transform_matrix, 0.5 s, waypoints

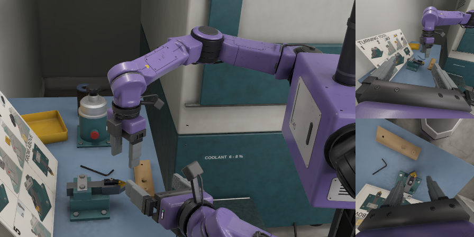R 556 -11 155, 0 0 -100, -69 73 0, 60. L 479 255 273, 52 -83 -18, -85 -49 -18, 94. Camera 485 984 842, -5 -87 -50, -100 1 7
right matrix: -0.726 -0.687 0.004 0.556 -0.687 0.726 0.001 -0.011 -0.004 -0.002 -1.000 0.155; gripper: 0.060
left matrix: -0.056 -0.852 0.521 0.479 -0.246 -0.494 -0.834 0.255 0.968 -0.175 -0.182 0.273; gripper: 0.094

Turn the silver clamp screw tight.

right matrix: -0.726 -0.688 -0.001 0.521 -0.688 0.726 -0.001 -0.018 0.002 0.000 -1.000 0.168
left matrix: -0.056 -0.852 0.521 0.479 -0.247 -0.494 -0.834 0.255 0.967 -0.175 -0.183 0.273
